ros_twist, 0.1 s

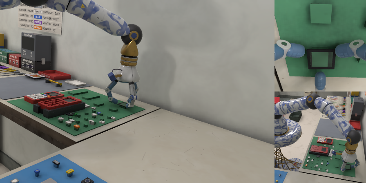R 608 -273 865, 2 -1 -100, 55 83 1, 50, tips 0 -33 134, 28 16 134, -29 16 133. Base. Camera -83 -678 1122, 86 45 -24, 49 -86 13

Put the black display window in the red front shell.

twist: {linear: {x: -0.002, y: 0.000, z: -0.011}, angular: {x: 0.00, y: 0.00, z: 0.00}}
gripper: {position: 0.050}
thumb: {thumb_x: 0.000, thumb_y: 0.000, thumb_z: 0.000}
index: {index_x: 0.000, index_y: 0.000, index_z: 0.000}
middle: {middle_x: 0.000, middle_y: 0.000, middle_z: 0.000}
cmd_vel: {linear: {x: 0.000, y: 0.000}, angular: {z: 0.00}}
